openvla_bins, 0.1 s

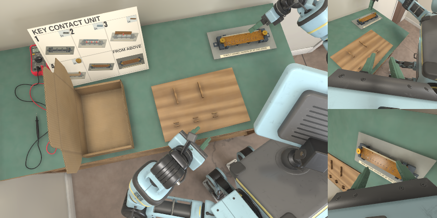R 424 -381 1082, -47 27 84, 64 -56 53, 75. L 127 89 785, 56 -38 73, 69 70 -17, 40. Base. Camera 1049, 1 -24 -97

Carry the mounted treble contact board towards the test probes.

124 130 129 139 116 109 174 128 128 128 128 128 128 92 128 128 128
